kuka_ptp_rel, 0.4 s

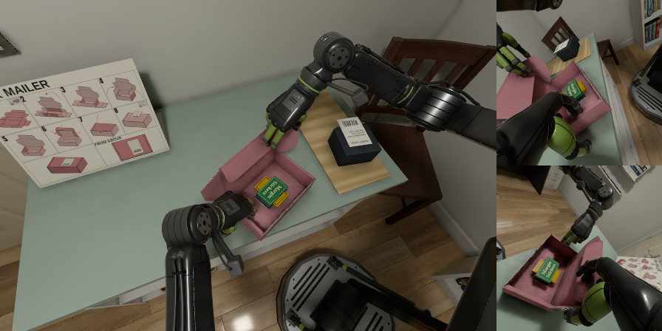R joints 60 25 -44 83 78 -86 -43, 532 -85 991, 9 -4 -100, 9 100 -3, 63, tips 17 6 124, 24 86 125, 5 83 125, -10 40 66, -21 39 60. L joints 50 38 -51 89 86 -78 -54, 474 141 888, 2 4 -100, 1 100 4, 52, tips 15 -14 124, 24 -81 126, 6 -80 125, -10 -40 66, -21 -39 60. Torso joints 450. Base. Camera 344 233 1471, 35 -35 -87, -71 -71 0

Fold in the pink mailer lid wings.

R: PTP_REL {A1 0.47, A2 -1.95, A3 -0.24, A4 -1.60, A5 0.71, A6 0.63, A7 -4.02}
R: GRIP(61.7)
R: SET_thumb({thumb_x -0.9, thumb_y 2.5, thumb_z -0.1})
R: SET_middle({middle_x 1.0, middle_y 0.8, middle_z -0.6})
L: GRIP(60.3)
